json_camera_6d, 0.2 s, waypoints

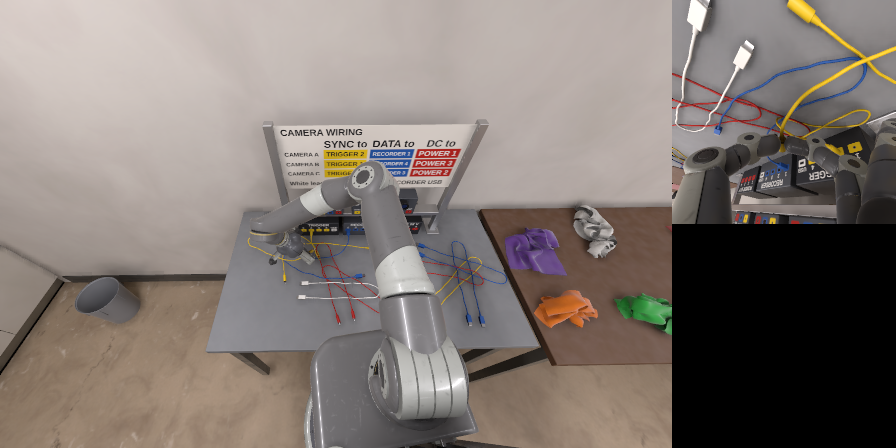R -119 120 1048, 40 37 84, -62 -56 55, 4, tips 0 -16 159, 30 123 158, 0 11 161, -30 126 155. Base. Camera 990, 0 -62 -79
{"arm": {"position": [-0.119, 0.120, 1.048], "rotation": [-0.674, 0.738, -0.003, -0.618, -0.562, 0.550], "gripper": 0.004, "thumb": [0.000, -0.016, 0.159], "index": [0.030, 0.123, 0.158], "middle": [0.000, 0.011, 0.161], "ring": [-0.030, 0.126, 0.155]}, "base": [0.000, 0.000, 0.000]}

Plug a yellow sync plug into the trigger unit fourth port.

{"arm": {"position": [-0.099, 0.119, 1.062], "rotation": [-0.555, 0.830, -0.066, -0.787, -0.497, 0.365], "gripper": 0.000, "thumb": [0.000, 0.002, 0.146], "index": [0.030, 0.126, 0.155], "middle": [0.000, -0.019, 0.139], "ring": [-0.030, 0.127, 0.155]}, "base": [0.000, 0.000, 0.000]}
